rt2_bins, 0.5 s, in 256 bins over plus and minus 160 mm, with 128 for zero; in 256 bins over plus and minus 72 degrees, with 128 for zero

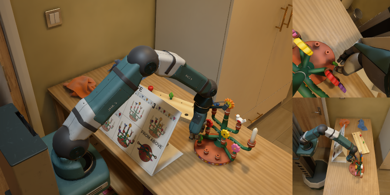R 600 -95 99, 44 13 -89, -88 -13 -46, 14, tips 16 31 124, 21 60 125, 4 61 125. Base. Camera -211 -673 1015, 52 60 -60, 76 -65 1

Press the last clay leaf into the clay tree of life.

0 136 166 182 130 119 170 172 128 125 128 128 131 128 128 131 128 128 128 128
